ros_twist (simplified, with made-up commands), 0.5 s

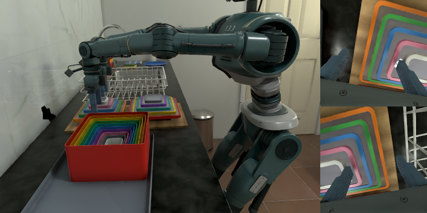R 622 -127 93, 0 0 -100, 1 -100 0, 79. L 619 52 93, -1 0 -100, 2 -100 0, 87. Base. Camera 393 1017 415, -2 -94 -33, -100 3 -3

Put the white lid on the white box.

right_twist: {linear: {x: -0.006, y: 0.014, z: 0.050}, angular: {x: 0.00, y: 0.00, z: 0.00}}
right_gripper: {position: 0.080}
left_twist: {linear: {x: -0.006, y: 0.007, z: 0.050}, angular: {x: 0.00, y: 0.00, z: 0.00}}
left_gripper: {position: 0.087}
cmd_vel: {linear: {x: 0.000, y: 0.000}, angular: {z: 0.000}}
